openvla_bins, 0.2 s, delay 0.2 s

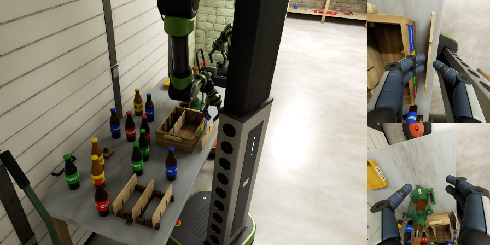R 229 -405 2020, -2 83 56, 88 28 -38, 68, tips 0 -43 145, 12 42 147, -12 42 147. L 158 -26 1679, -2 83 56, 92 23 -31, 15, tips 0 17 146, 12 -15 146, -12 -16 146. Base. Camera 1040, 2 -83 -56

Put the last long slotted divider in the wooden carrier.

128 128 128 128 128 128 138 128 128 128 128 128 128 128 128 128 128 134 133 128 128 128 29 128 128 128 128 128 128 128 128 128 128 128 128
